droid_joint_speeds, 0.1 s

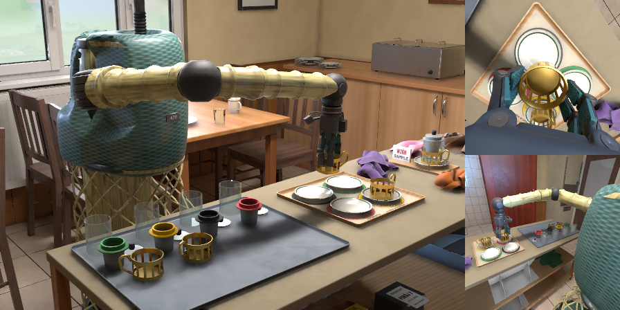R joints 100 7 80 88 -79 -82 -119, 709 208 134, -1 -1 -100, -30 95 -1, 75. Torso joints 619. Base. Camera 1636 -1311 669, -63 72 -29, 75 66 -1

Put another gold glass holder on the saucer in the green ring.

[-0.13, -0.37, 0.09, -0.37, -0.07, -0.05, -1.10, 0.37, 0.005, 0.000, 0.000, 0.00]
